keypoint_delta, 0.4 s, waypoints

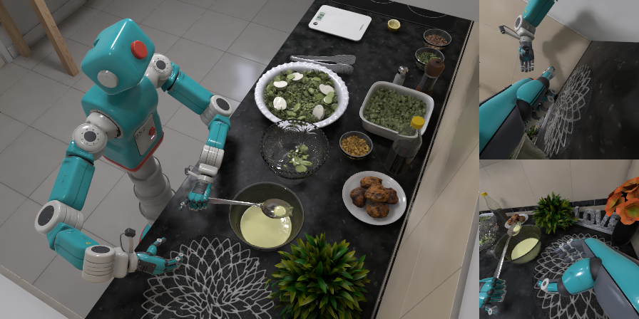R -190 836 350, 41 50 76, 79 23 -58, 41, tips 10 6 82, 14 56 82, 3 56 82, -8 56 81, -18 58 72. L -164 968 503, -8 84 -54, 33 53 78, 0, tips 36 -66 51, 15 -31 37, 3 -30 35, -8 -28 32, -20 -28 31. Camera 1936, -4 82 58, 100 4 0

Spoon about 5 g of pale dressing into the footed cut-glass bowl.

R500500500496499502503501497t500500500i500499500r500500500 L500500500500500500500500500t500500500i501498499m500497499r500497499l500498499
